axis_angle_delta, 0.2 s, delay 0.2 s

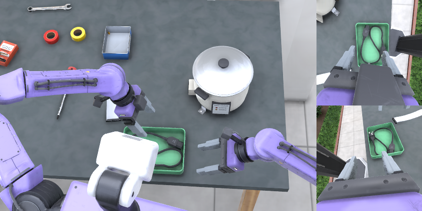R 365 -86 915, -16 80 -57, 98 20 0, 66. L 432 109 933, -3 -42 -91, -100 -1 4, 75. Camera -172 -189 2200, 46 19 -87, 28 -96 -6

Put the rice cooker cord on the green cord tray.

right position: 0.0 0.0 0.0; rotation: -0.24 0.71 0.66 0.2
left position: 0.0 0.3 0.4; rotation: 0.56 0.77 -0.30 0.3
